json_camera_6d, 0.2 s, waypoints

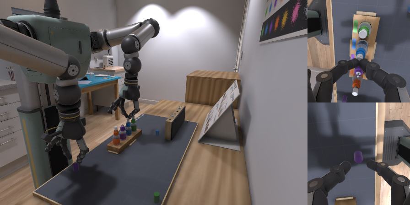R -278 190 612, -6 95 32, -92 -18 35, 26, tips 0 -23 145, 23 102 129, 0 21 147, -23 102 129. L -119 60 818, -13 94 33, 92 24 -32, 0, tips 0 9 143, 23 -90 139, 0 -7 145, -23 -90 138. Base. Camera 440, 2 -96 -29
{"right": {"position": [-0.278, 0.190, 0.612], "rotation": [-0.391, 0.272, -0.880, -0.918, -0.180, 0.352], "gripper": 0.026, "thumb": [0.000, -0.023, 0.145], "index": [0.023, 0.102, 0.129], "middle": [0.000, 0.021, 0.147], "ring": [-0.023, 0.102, 0.129]}, "left": {"position": [-0.119, 0.060, 0.818], "rotation": [0.381, -0.261, 0.887, 0.916, 0.237, -0.323], "gripper": 0.000, "thumb": [0.000, 0.009, 0.143], "index": [0.023, -0.090, 0.139], "middle": [0.000, -0.007, 0.145], "ring": [-0.023, -0.090, 0.138]}, "base": [0.000, 0.000, 0.000]}

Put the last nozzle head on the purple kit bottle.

{"right": {"position": [-0.278, 0.190, 0.612], "rotation": [-0.391, 0.271, -0.880, -0.918, -0.180, 0.352], "gripper": 0.027, "thumb": [0.000, -0.022, 0.145], "index": [0.023, 0.102, 0.129], "middle": [0.000, 0.022, 0.147], "ring": [-0.023, 0.102, 0.129]}, "left": {"position": [-0.119, 0.057, 0.818], "rotation": [0.381, -0.261, 0.887, 0.916, 0.238, -0.323], "gripper": 0.024, "thumb": [0.000, 0.022, 0.145], "index": [0.023, -0.101, 0.131], "middle": [0.000, -0.020, 0.147], "ring": [-0.023, -0.101, 0.130]}, "base": [0.000, 0.000, 0.000]}
